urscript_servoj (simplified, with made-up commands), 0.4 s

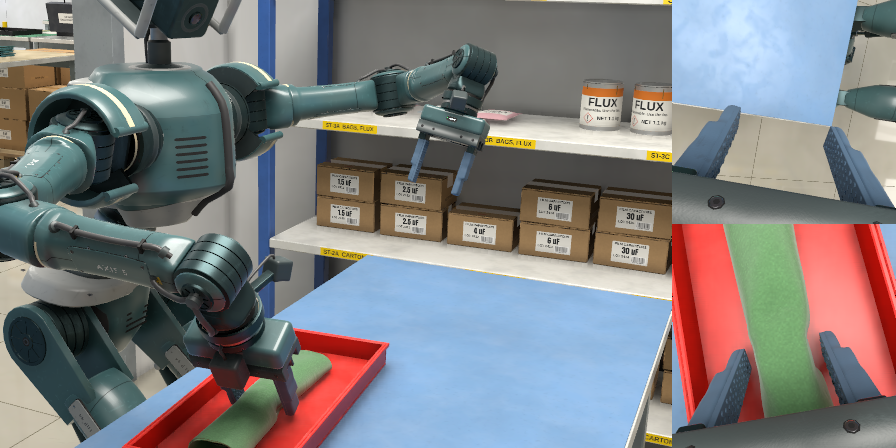R joints 77 70 -78 70 117 -90 -95, 466 -434 24, -2 51 -86, 100 6 2, 57. L joints 95 51 -78 94 116 -99 -41, 445 201 150, -18 -33 -93, -98 3 18, 69. Torso joints 262. Base. Camera 944 -1285 490, -40 88 -26, 91 42 2
right: servoj([1.3470, 1.2272, -1.3669, 1.2159, 2.0351, -1.5704, -1.6661])
right: rq_move(122)
left: servoj([1.6609, 0.8837, -1.3619, 1.6360, 2.0224, -1.7199, -0.7224])
left: rq_move(94)
set_torso([0.262])
set_base([0.000, 0.000, 0.0000])

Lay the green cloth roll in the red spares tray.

right: servoj([1.4087, 1.2395, -1.3307, 1.2055, 2.0200, -1.6622, -1.6413])
right: rq_move(103)
set_base([0.000, 0.000, -0.0001])
